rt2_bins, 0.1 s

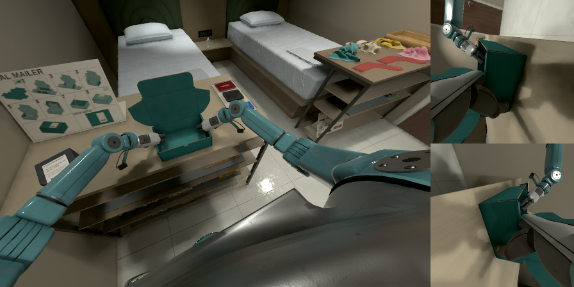R 596 -219 27, 61 -2 -79, 4 100 1, 13, tips 14 43 123, 21 71 125, 4 70 126. L 626 31 29, 61 -9 -78, 13 99 -1, 13, tips 14 -43 122, 21 -72 124, 4 -71 126. Base. Head -27 53. Camera 131 -33 563, 53 -27 -80, -45 -89 0

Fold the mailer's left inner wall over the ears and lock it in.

0 128 128 128 128 128 128 121 129 123 129 128 132 129 128 132 129 128 128 128 128 128 128 115 128 134 128 128 123 128 128 124 128 128 128 128 128 128
